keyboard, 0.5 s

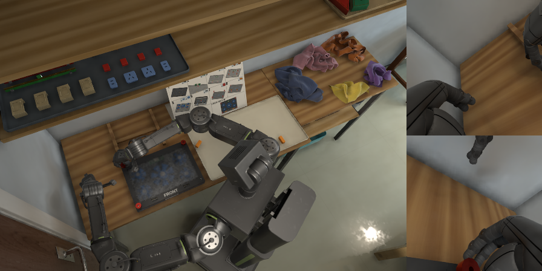R -327 1296 524, 0 100 0, -100 0 9, 19, tips 13 23 104, 20 54 105, 5 55 105, -9 35 47, -18 35 43. L -415 1238 401, 0 100 0, 64 0 -77, 81, tips 13 11 103, 20 -89 104, 5 -90 105, -9 -33 55, -18 -33 50. Base. Camera 1362, 4 88 47, 100 -4 0

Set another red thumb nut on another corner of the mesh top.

R> f5 x15 L> x1
